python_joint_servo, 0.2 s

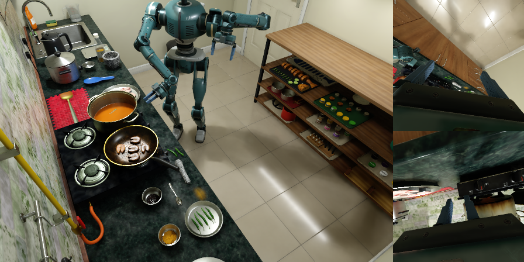R joints 83 -5 -125 66 -138 96 -48, 591 -92 945, 65 -65 -39, 71 71 0, 28. L joints 146 77 -118 120 -75 92 -152, 385 330 1206, 30 -8 -95, 25 97 0, 110. Torso joints 467. Base. Camera 1739 526 1992, -67 -17 -72, -25 97 0
right.servo_j([1.454, -0.084, -2.189, 1.158, -2.410, 1.673, -0.840])
right.gripper.move(0.028)
left.servo_j([2.545, 1.352, -2.055, 2.102, -1.312, 1.598, -2.655])
left.gripper.move(0.110)
torso.move(0.467)
base.move(0.000, 0.000, 0.000)

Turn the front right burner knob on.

right.servo_j([1.455, -0.084, -2.189, 1.161, -2.410, 1.674, -0.838])
left.servo_j([2.546, 1.353, -2.054, 2.104, -1.312, 1.599, -2.654])
base.move(0.020, 0.028, -0.009)
